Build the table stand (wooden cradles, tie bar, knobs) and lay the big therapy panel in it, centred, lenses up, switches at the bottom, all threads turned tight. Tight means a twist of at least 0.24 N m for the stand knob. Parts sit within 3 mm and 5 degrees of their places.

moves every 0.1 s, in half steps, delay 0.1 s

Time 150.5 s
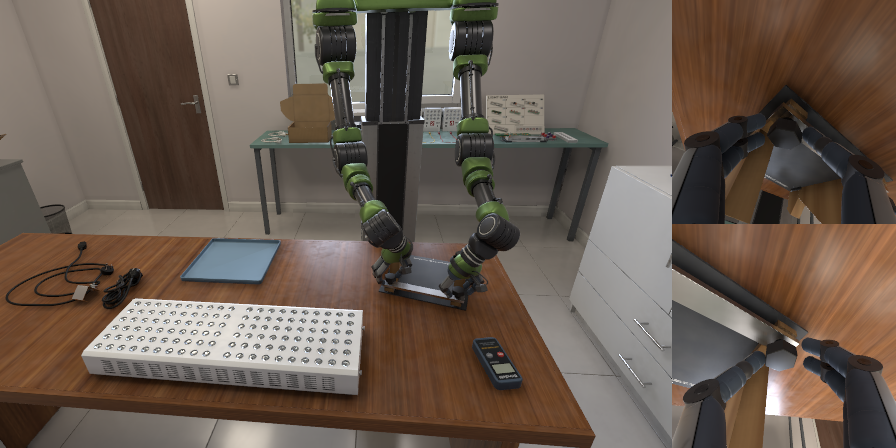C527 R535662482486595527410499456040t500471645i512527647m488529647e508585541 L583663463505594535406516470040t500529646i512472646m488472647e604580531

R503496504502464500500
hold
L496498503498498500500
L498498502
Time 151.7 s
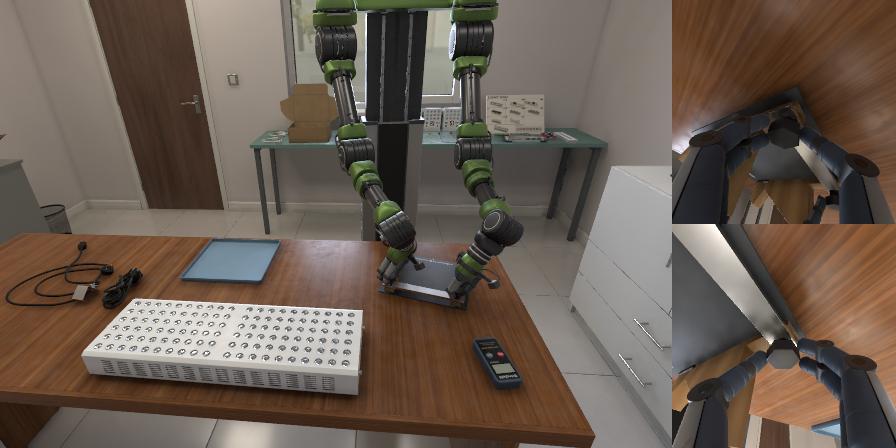C527 R536662482479595523427500432032t500474646i512522647m488523647e512582537 L583663463495594534417515447031t500525646i512477646m488477646e605584537

R494498501498612500500i500495500m500495500 L494498503500596500500i500504500m500505500
R492498501500632498500i500495500m500495500 L495498505500614500500i500504500m500499500
R492498503500644498500i500501500m500495500 L493498505500624500500i500504501m500499500
R493498505500648498500t500504499i500498499m500498499 L493496507500626500500i500501500
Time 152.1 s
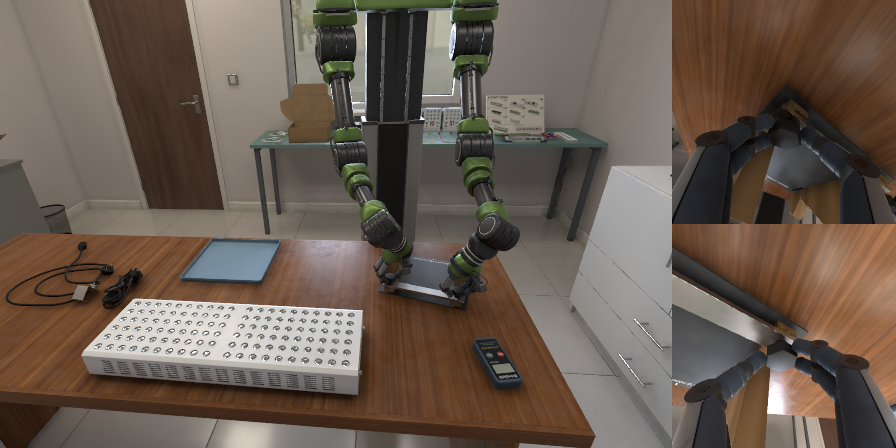C527 R535662482492595529403499476029t500472646i512517647m488518647e506587543 L582663463511594533402516488029t500526646i512481646m488480647e602578528

R495498509500650498500t500509498i500495498m500495498 L495496509500628500500t500494498i500503499m500505499
R497498508500650498500t500513496i500491497m500491496 L497496510500628502500t500489496i500506497m500509497
R499498508498650498500t500513496i500491497m500489496 L497496510500628502500t500489497
R499498506498642498500i500491497 L499496510502620500500i500507497
